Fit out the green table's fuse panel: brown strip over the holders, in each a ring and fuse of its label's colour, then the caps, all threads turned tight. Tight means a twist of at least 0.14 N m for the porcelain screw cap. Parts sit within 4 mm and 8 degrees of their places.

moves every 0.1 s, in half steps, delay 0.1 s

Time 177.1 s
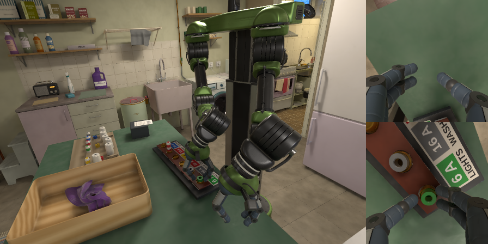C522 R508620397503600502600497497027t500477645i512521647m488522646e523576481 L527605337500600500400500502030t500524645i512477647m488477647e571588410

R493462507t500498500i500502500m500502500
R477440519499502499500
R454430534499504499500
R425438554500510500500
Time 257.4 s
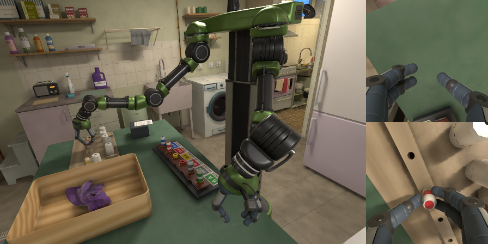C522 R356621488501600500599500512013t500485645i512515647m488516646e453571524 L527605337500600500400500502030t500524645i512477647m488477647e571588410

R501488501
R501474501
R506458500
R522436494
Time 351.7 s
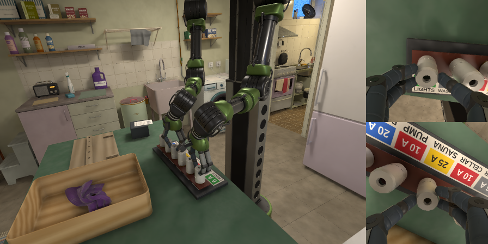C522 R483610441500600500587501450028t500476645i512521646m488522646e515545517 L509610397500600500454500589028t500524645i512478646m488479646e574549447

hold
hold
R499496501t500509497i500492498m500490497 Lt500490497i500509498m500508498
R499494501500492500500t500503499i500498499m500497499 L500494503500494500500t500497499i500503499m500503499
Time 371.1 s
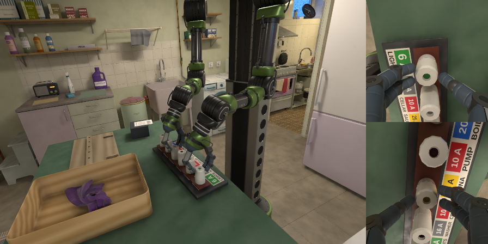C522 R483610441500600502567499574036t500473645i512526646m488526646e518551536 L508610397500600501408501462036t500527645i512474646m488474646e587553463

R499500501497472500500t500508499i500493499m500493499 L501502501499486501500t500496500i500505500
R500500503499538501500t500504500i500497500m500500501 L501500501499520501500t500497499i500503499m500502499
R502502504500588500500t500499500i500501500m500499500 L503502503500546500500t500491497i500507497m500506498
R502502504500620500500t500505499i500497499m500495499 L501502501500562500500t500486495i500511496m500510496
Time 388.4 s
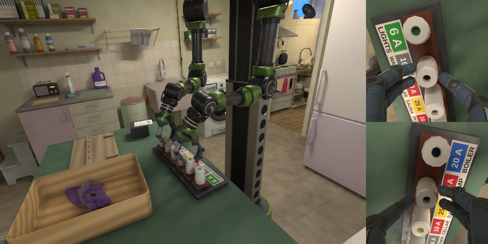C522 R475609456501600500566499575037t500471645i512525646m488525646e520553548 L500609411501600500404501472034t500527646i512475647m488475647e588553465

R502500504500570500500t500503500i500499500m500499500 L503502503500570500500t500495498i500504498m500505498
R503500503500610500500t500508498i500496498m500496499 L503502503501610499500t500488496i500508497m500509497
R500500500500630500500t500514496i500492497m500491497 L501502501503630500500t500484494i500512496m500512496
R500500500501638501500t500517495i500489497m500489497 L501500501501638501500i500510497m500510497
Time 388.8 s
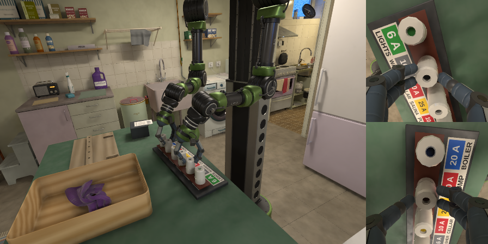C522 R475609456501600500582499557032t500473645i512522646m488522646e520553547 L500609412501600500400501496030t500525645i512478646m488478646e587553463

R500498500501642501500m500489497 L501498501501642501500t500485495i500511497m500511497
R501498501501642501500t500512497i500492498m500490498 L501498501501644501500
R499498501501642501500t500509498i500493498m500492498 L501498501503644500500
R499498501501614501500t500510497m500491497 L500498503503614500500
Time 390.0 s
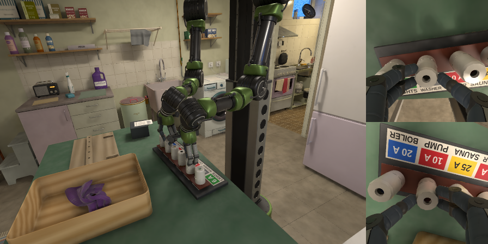C522 R475609456500600500575500434029t500476645i512521646m488522646e514549527 L500609412501600500472500596028t500524644i512478646m488478646e571550450

R500494503500490500500t500499500i500501500m500501500 L500496503500492500500t500501500i500499500m500499500
R500494503500458500500t500498500i500502500m500502500 L500494503500460500500t500502500i500498500m500498500
R501494501500424500500t500497500i500502500m500502500 L501494501500424500500t500503500i500497500m500498500
R503496503499400501500m500502500 L503496503499400501500t500502500i500498500
R502496504499390501500t500499500 L503496503499390501500m500499500
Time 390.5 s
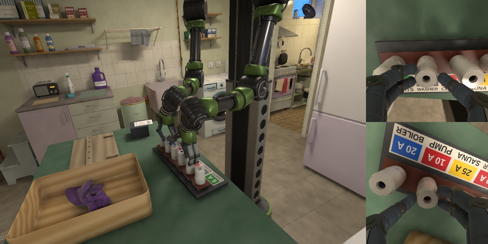C522 R475609456501600500586499450034t500473645i512524646m488524646e515550530 L500609411501600500455500589033t500526645i512476646m488476646e574550452

R502498504499388501500i500503500m500502500 L502498504499388501500
R500498503499386501500m500502500 L500498503499388501500i500498500m500498500
R499500501499388501500t500499500m500502500 L500500503499388501500t500501500m500498500
R499500501499388501500 L499500501499388501500
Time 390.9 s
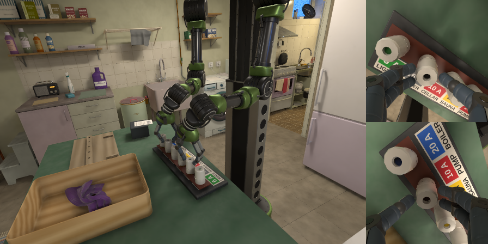C522 R475608456501600500599499512037t500472645i512526646m488526646e518552540 L500609412501600500410501544035t500527645i512474646m488475646e582552459

R499500501499388501500 L499500501499386501500t500501500
R500500500499396501500t500503500i500496500m500495500 L499500501499394501500t500497501i500504500m500504500
R499500499496428502500t500503500m500495500 L499500501499428501500
R499502501499472501500t500504500 L500500503499472501500m500504500
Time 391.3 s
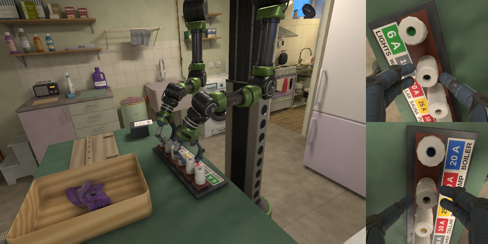C522 R475609456501600501572499570038t500472645i512527646m488527646e520553548 L500609411501600500402501480037t500528645i512473646m488474646e588553464

R500502503500532500500t500503500i500496500m500496500 L503502503500534500500i500501500m500501500
R503502503501582499500t500502500i500499500m500498500 L503502503500582500500t500494498i500504499m500504499
R503500503500618500500t500506498i500496499m500495498 L503502503501618501500t500488496i500508498m500508498
R501500501500634500500t500510497i500494498m500492497 L501500501501634501500t500484494i500511497m500511497
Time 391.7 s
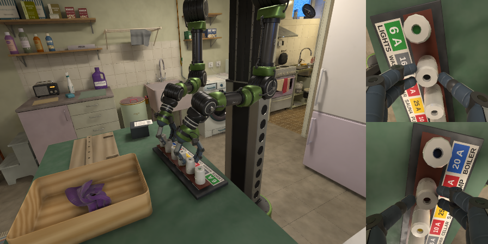C522 R475609456501600500574499567031t500474645i512522646m488523647e520553548 L500609412501600500401501484031t500525646i512477646m488477646e587553464

R500498503500640503500 L501500501501642501500
R501498501501642501500 L501498501501642501500t500484495i500511497m500511497
R500498503501642501500t500510498i500494499m500492499 L501498501503644500500t500485495
R500498503501638501500t500508498i500495499m500494499 L500498503503638500500t500488497i500509498m500509498
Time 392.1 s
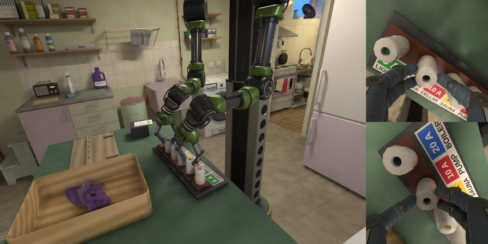C522 R475609456501600499600499494029t500475644i512521645m488521646e518552538 L500610412501600499419501559028t500524645i512478646m488478646e580552458

R499496504501600501500t500503500i500498500m500498500 L500496503503602500500t500495499i500503499m500503499
R500494503501550501500t500499500i500501500m500500499 L500496503503552500500t500501500i500499500m500499500
R500494503500478500500t500497500i500502500m500502500 L500494503503480500500t500502500i500498500m500498500
R501494501500420500500m500502499 L501494501500420500500t500503500i500497500m500497500
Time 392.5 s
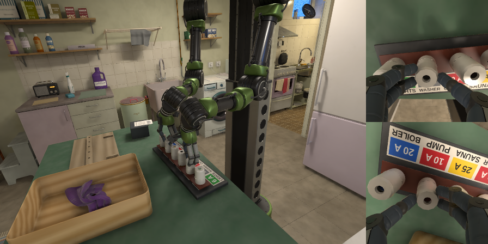C522 R475609456500600499577500436030t500475645i512522646m488523646e515549528 L500609412500600500469500595030t500525645i512477646m488477646e572550451

R502494504500380500500 L501494501500380500500m500498500
R502496504500364500500 L502496504500364500500
R502498504499358501500i500501500m500501500 L502496504499358501500
R499498501499358501500i500503500m500502501 L500498503499358501500i500499500m500499500
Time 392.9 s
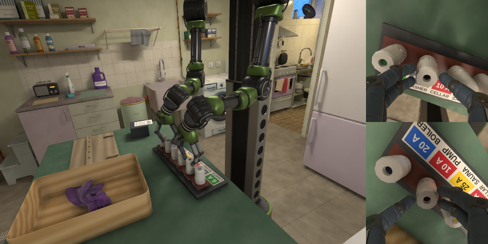C522 R475609456501600500599499487034t500473645i512523646m488524646e517551536 L500609412501600500423501564035t500527645i512474646m488475646e579552456

R500500500497362503500 L499500501499362501500i500499500m500498500
R499500499497368503500t500499501i500500501m500500501 L497500500497368503500i500501500m500501500
R499502499496400502500i500496501m500496501 L497500500497400503500t500496500i500504500m500504500
Rm500495500 L499500501
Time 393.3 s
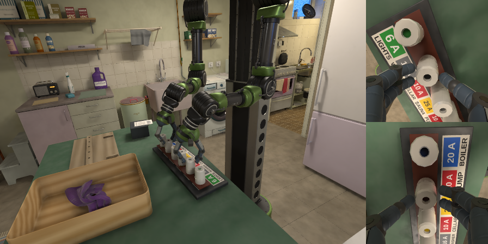C522 R475609456501600501578499563037t500472645i512526646m488526646e520553547 L500609412502600501401502489036t500528645i512474646m488474646e587553464

R500502503499508501500t500502500i500499500m500499500 L500502503499508501500i500504500m500504500
R503500503500564500500t500508498i500496498m500496498 L503502503500564500500t500500501i500500501m500501500
R503500503500606500500t500513496i500492497m500492497 L503502503501606499500t500494498i500504499m500504499
R501500501500628500500t500518494i500488496m500488496 L501502501501628499500t500487496i500509498m500508498
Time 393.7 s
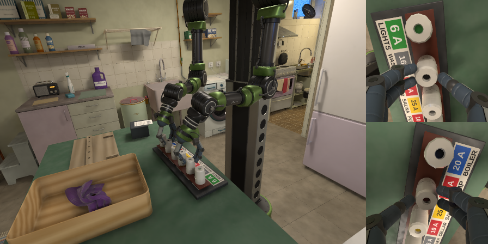C522 R475609456501600500570499571032t500473645i512522647m488523647e520553548 L500609412501600500402501478031t500526645i512477646m488477646e588553465

R500500503501638501500 L501500501501638501500t500483494i500511496m500510497
R500498503501642501500t500516495 L501500501501642501500m500510497
R500498503501644501500 L501498501503644503500i500511497m500511497
R500498503501642501500 L501498501503644500500
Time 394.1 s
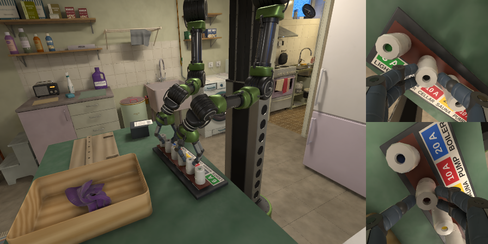C522 R475610456501600499600499502028t500475644i512520646m488521646e518552539 L500610412501600499414502552028t500524645i512478646m488478646e581552459

R499496504501618501500t500508498i500495499m500495499 L500498503503618500500t500492498i500506499m500506499
R499496504501574501500t500499500i500499500m500499500 L500496503503574500500t500499500i500499500m500499500
R500494503501508501500t500498500i500501500m500501500 L500494503501508499500t500502500i500499500m500498500
R500494503501440501500t500497500i500502500m500502500 L501494501500440500500t500503500i500497500m500497500
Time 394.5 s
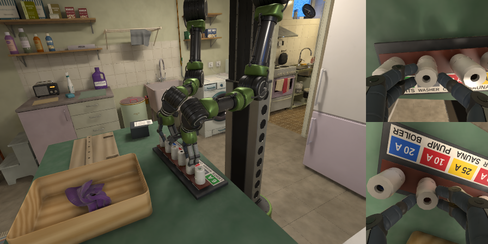C522 R475609456500600499578499437029t500475645i512522646m488522646e515549528 L500610412500600500468500595030t500524645i512477646m488478646e572550451

R501494501500390500500 L501494501499392499500
R502496504500366500500 L503496503500368500500
R502498504499360501500t500501500 L502496504500360500500
R500498503499358501500i500501500m500501500 L500498503499358501500
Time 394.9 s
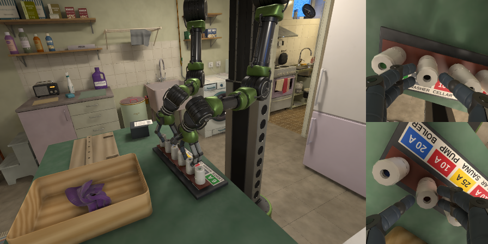C522 R475609456501600500598499479034t500472645i512523646m488524646e517551535 L500609411501600500429501570035t500527645i512475646m488475646e578552456

R500498500497360503500 L499500501499360501500
R499500499496364502500 L499500501497366503500i500499500m500499500
R499500499496384502500t500499500 L497500500497386503500t500501500i500504500m500504500
R499500499496426502500t500503500i500497500m500498500 L497500503497426503500
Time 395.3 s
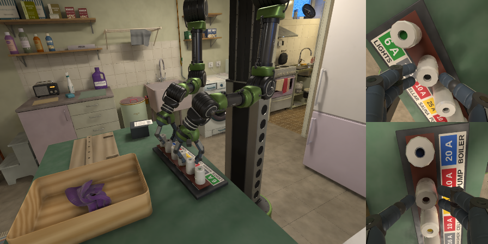C522 R475609456501600501582499557035t500472645i512524646m488524646e520553546 L500609411502600500400502496036t500528645i512474646m488475646e586553463

R500500500499480501500t500508498i500493498m500493498 L499502501499480501500
R501502501500542500500t500514496i500489497m500489497 L503502503500542500500t500497500i500501500m500501500
R502502504500590500500t500514496i500489497m500490497 L503502503500590500500t500492498i500504498m500505498
R503500503500622500500t500515496m500490498 L501500501501622501500t500486496i500509497m500509497
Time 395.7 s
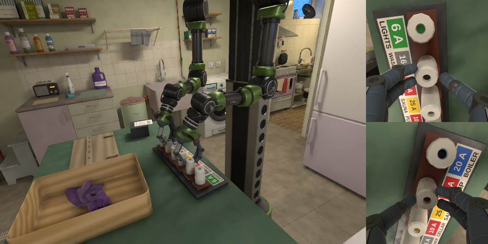C522 R475609456501600500566499575029t500475644i512521646m488522645e520553548 L500610412501600500404501473034t500528645i512477646m488477646e588553465

R503500503501636501500 L501498501501636501500t500485496i500511497m500510497
R501500501501642501500 L500498500501642501500t500485496i500511497m500510497
R501500501501644501500m500490497 L501498501501642501500
R500500503501644501500 L500498503503642500500i500512497
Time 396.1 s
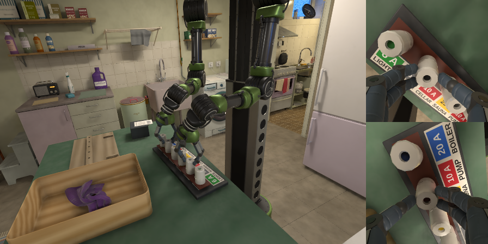C522 R475609456502600500599498512028t500475644i512520646m488521646e518552540 L500610412501600499411502545028t500524644i512478646m488479645e582552459

R500500503503634503500 L500496503503632500500
R499498504503594503500 L499496504503592500500
hold
R499498504501518501500
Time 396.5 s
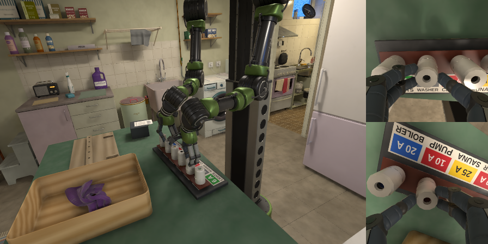C522 R475610456500600499580499440028t500476644i512521646m488521646e515549529 L500610412501600499466501594028t500524644i512478646m488479646e572550451

hold
hold
Rt500513496i500490497 Lt500488496
R500498503t500506499i500495499m500495499 L500496503t500494499i500506499m500505499
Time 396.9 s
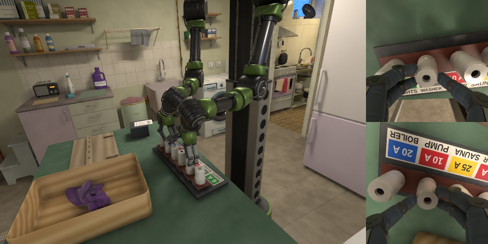C522 R475609456500600500575500434028t500476644i512521646m488522646e514549527 L500610412501600500472500596028t500523644i512478646m488479646e571550450

R500496503500494500500t500499500i500499500m500499500 L500494503500494500500t500501500i500500501m500500501
R500496503500464500500t500498500i500501500m500501500 L499494501500464500500t500502500i500498500m500498500
R500496503500428500500t500497500i500503500m500503500 L499494501500428500500t500503500i500497500m500497500
R500496503500400500500 L500496503500400500500m500498499
R502496504499390501500t500499500 L503496503499390501500
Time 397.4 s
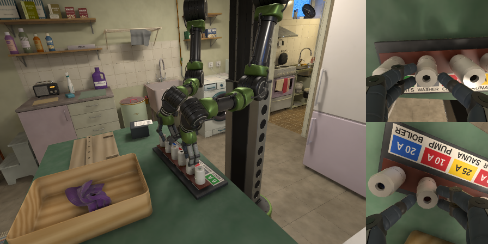C522 R475609456501600500585499448032t500474645i512523646m488523646e515550530 L500609412501600500456501590033t500526645i512476647m488476647e573550452

R502498504499388501500t500501500 L502498504499386501500t500500499
R501498501499388501500t500501500i500502500m500502500 L501498501499386501500t500501500i500498500m500498500
R500500500499388501500t500499500i500503500 L500498503499388501500
R500500500499388501500 L500498500499388501500m500498501
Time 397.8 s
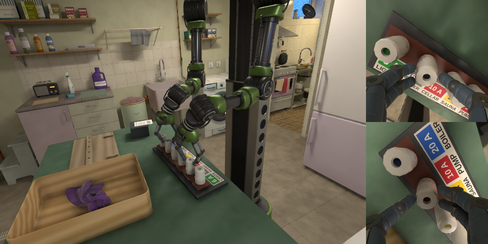C522 R475609456501600500599499510035t500473645i512525646m488525646e518552540 L500609412501600500411501545035t500527644i512474647m488475646e582552459

R500500503499388501500 L499500501499388501500t500501501m500498501
R499500501499392501500t500503500i500496500m500497500 L499500501497394503500t500497501i500505500m500503501
R499500501496424502500m500496500 L500502503497424503500m500505500
R499502501497466500500t500501500 L500502503499466501500t500495500i500505500
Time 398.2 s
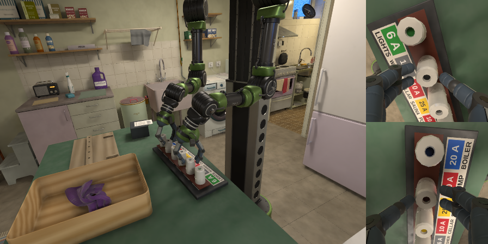C522 R475609456501600501573499569037t500472645i512527646m488526646e520553548 L500609411501600500402501481037t500528645i512473647m488473647e587553464

R501502501500528500500t500498500i500496500m500496500 L501502501500526500500t500498499i500502499m500502499
R503502503500578500500t500503500i500498500m500499500 L503502503501578499500t500493498i500505499m500504499
R503500503500616500500t500510497i500494498m500495498 L503502503500616500500t500490497i500508498m500507498
R501500501500632500500t500517495i500491497m500491497 L501500501501634501500t500488496i500509497m500508497
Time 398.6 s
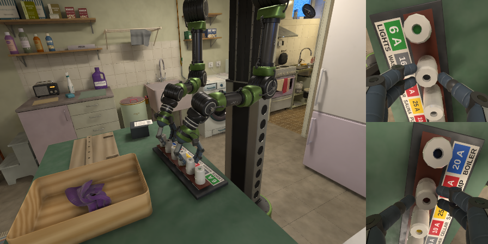C522 R475610456501600500574499568033t500472645i512522646m488522646e520553548 L500610412501600500402501482031t500525645i512477646m488477646e588553464

R500498500501640501500i500491497m500490497 L501500501501640501500t500486495i500509497m500508497
R501498501501642501500t500516495i500491497m500489497 L501498501503642500500t500485495i500510497m500509497
R501498501501642501500i500490497 L500498503503642500500t500485495m500510497
R500498503501640501500t500510497i500493498m500492498 L500498503503640500500t500488496i500509497m500509498
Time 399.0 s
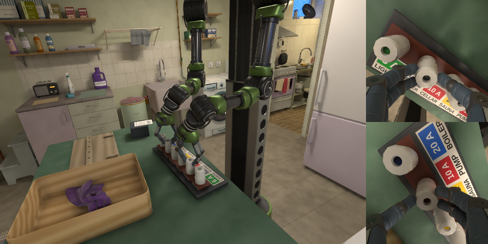C522 R475610456501600499600499496028t500476644i512520646m488522646e518552538 L500610412501600499418502557028t500523645i512478646m488479646e580552458

R500496503501604501500t500504499i500497499m500497499 L500496503503606500500t500495499i500504499m500504499
R499494504t500499500i500501500m500501500 L500494503503558500500t500501500i500499500m500499500
R500494503501486501500t500498500i500502500m500502500 L500494503503486500500t500502500i500498500m500498500
R500494503500424500500t500497500i500502500m500502500 L501494501500424500500t500503500i500497500m500497500
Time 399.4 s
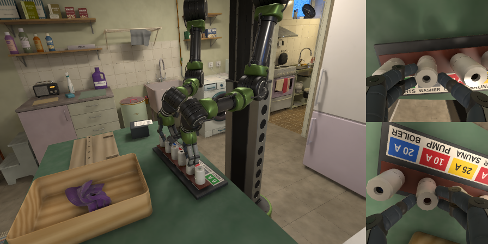C522 R475610456500600499577499437030t500475645i512521646m488523646e515549528 L500610412500600499469501595029t500524645i512477646m488478646e572550451

R501494501500382500500t500498500 L501494501500382500500
R502496504500364500500 L503496503500366500500
R501496501499358501500t500501500i500502500m500502500 L502496504499360501500
R500498503499358501500t500500501i500503500 L500498503499360501500i500498500m500498500
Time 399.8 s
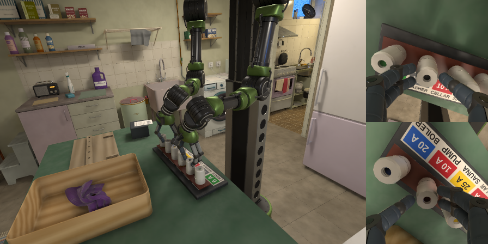C522 R475609456501600500599499485034t500473645i512523646m488525646e517551536 L500609411501600500424501566035t500527645i512475646m488475646e579552456

R500500500497362503500 L499500501499362501500t500501500
R500502500496366502500t500498501i500501501 L499500501499366501500t500501501i500500501m500499501
R499502499496396502500t500499500i500496501m500496501 L497500500497396503500t500496501i500504501m500504501
R497500500496438502500 L497500503497438503500i500505500
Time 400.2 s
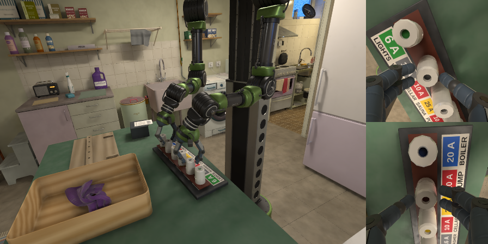C522 R475609456501600501579499562038t500471646i512526646m488526646e520553547 L500610411502600501400502491037t500528645i512473646m488474646e587553464

R499500501499500501500i500495500 L500502503499500501500t500495500i500505500m500505500
R500500503500560500500t500503499i500498499m500499499 L503502503500560500500t500497499i500503499m500502499
R503500503500604500500t500509498i500495498m500495498 L503502503500604500500t500491497i500507498m500506498
R501500501500628500500t500515496i500491497m500491497 L501502501501628501500t500486495i500511497m500509497
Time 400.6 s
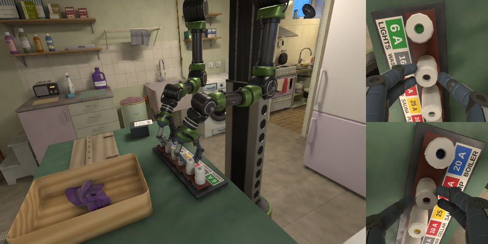C522 R475610456501600500569499572034t500471645i512522647m488523647e520553548 L500610412501600500403501477030t500525646i512477647m488478647e588553465

R500500500501638501500t500517495i500489497m500489497 L501500501501638501500t500484494i500512496m500510497
R500498500501642501500 L501500501501642501500t500484494m500510497
R501498501501642501500i500489497m500489497 L501498501503642500500i500512496m500511497
R500498503501642501500 L501498501503642500500
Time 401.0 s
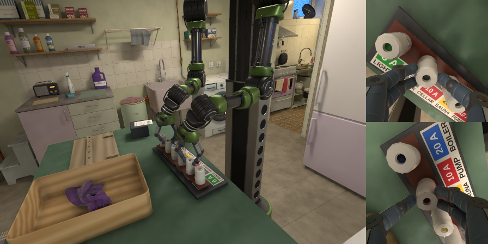C522 R475610456501600500600499504028t500475644i512520646m488521646e518552539 L500610412501600499414501550027t500523645i512478646m488479646e581552459

R500498503501620501500t500508498i500494498m500494498 L500498503503622500500t500491497i500507498m500506498
R499496504501578501500t500501500i500499500m500499500 L500496503503580500500t500499500i500501500m500501500
R500494503501516501500t500498500i500501500m500501500 L500494503503516500500t500501500i500499500m500499500
R500494503500448500500t500497500i500502500m500502500 L500494503501448499500t500503500i500497500m500497500
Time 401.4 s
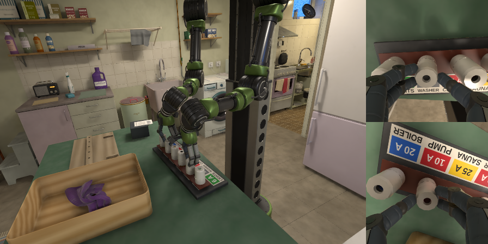C522 R475610456500600499579500438029t500475645i512521646m488522646e515549528 L500610412500600499467501594029t500524645i512478646m488478646e572550451

R501494501500396500500i500502500m500502500 L500494503500396500500t500503500i500497500m500496500
R500496503500368500500 L500496503499370499500i500497500
R502498504499360501500t500501500 L502496504499360501500
R500498503499358501500t500501500i500502500m500502500 L502498504499360501500i500498500m500498500
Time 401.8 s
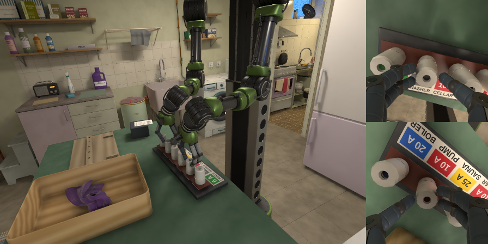C522 R475609456501600500597499477034t500472645i512523646m488524646e517551535 L500610411501600500430501572035t500527645i512475646m488475646e578552455

R499498501499360501500 L501498501499360501500
R499500499497364500500 L500500500499364501500t500501500
R499500499496380502500t500499500i500496500m500496500 L497500500497382503500t500496500i500505500m500504500
R499502499496420502500t500498501 L496502502497422503500i500505500
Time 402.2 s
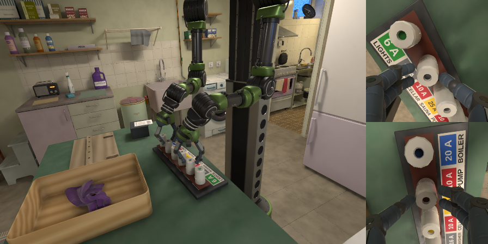C522 R475609456501600501583498555036t500472645i512525646m488526646e520553546 L500610412502600501400502498038t500528645i512473646m488473646e586553463

R500502500497474503500 L499500501497474503500t500501500
R502502504499538501500t500502500i500499500m500499500 L503502503500536500500t500501500i500501500m500499500
R502500504500588500500t500509498i500495498m500496499 L503502503500586500500t500496499i500504499m500503499
R501500501500620500500t500516496i500490497m500491498 L501500501501620501500t500490497i500507498m500506498
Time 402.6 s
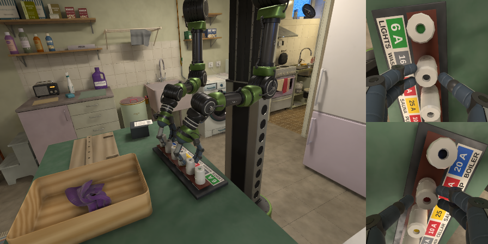C522 R475610456500600500566500575034t500471646i512522647m488522646e521553549 L500610412501600500404501472033t500527645i512477647m488476646e588553465

R500500500500634500500t500517494i500489496m500489496 L501500501501636501500t500492498i500505499m500504499
R500498500501640501500t500516495 L501498501501640501500t500492498m500504499
R501498501501642501500i500489496m500488496 L500498503501642501500t500491498i500506498m500505499
R501498501501642501500i500488497 L500498503503642500500t500490498i500507498m500506499
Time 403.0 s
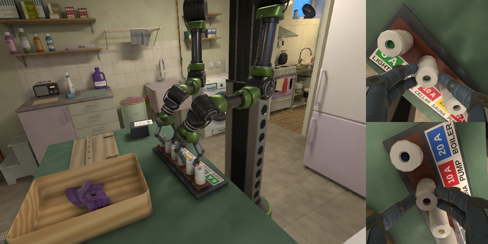C522 R475610456501600500599499513028t500475644i512520646m488522646e519552541 L500610412501600499410501543030t500525645i512478646m488478646e582552460

R499498501501634501500 L500498503503634500500
R497496503501596501500 L500498503503596500500t500490497i500508497m500507498
R497496503501552501500 L500498503503552500500t500488496i500510497m500508497
Lt500487496i500511497m500510497
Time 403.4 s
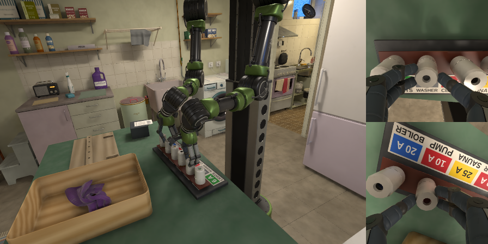C522 R475610456501600499581499441028t500476644i512520646m488522646e515549528 L500610412500600500464501593029t500524645i512478646m488478646e573550451

Lt500488497i500509498m500508498
Lt500491497i500507498m500506498
Li500508498m500506499
Rt500507498i500493498m500493498 L500496503t500496499i500504499m500503499
R500496503t500499500i500499500m500499500 Lt500499500i500501500m500501500
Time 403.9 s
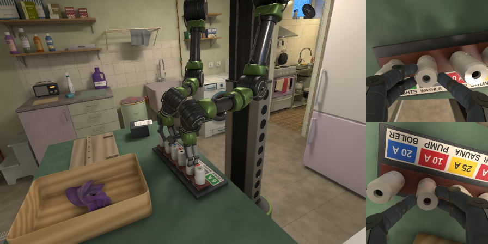C522 R475610456500600500575500434028t500476644i512521646m488522646e514549527 L500610412501600500472500596029t500524645i512478646m488478646e571550450

R500494503500480500500t500498500i500501500m500501500 L500494503499480501500t500501500i500499500m500499500
R500494503500444500500t500497500i500502500m500502500 L500494503499446501500t500502500i500497500m500497500
R500494503499412501500i500502500m500502500 L500494503499412501500t500502500
R500496503499392501500 L503496503500394500500
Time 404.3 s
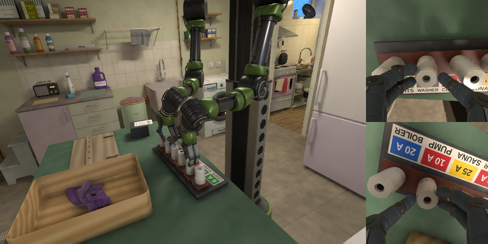C522 R475610456501600500585499448034t500473645i512524647m488524646e515549528 L500610412500600500456500590033t500526645i512476646m488475646e573550451

R503498503499388501500t500501500 L503498503500388500500
R501498501499386501500t500501500i500501500m500502500 L501498501499388501500t500501500i500498500m500499500
R501498501499388501500t500500501i500503500 L500498503499388501500m500499500
R499498501499388501500 L499498501499388501500t500502500m500498500
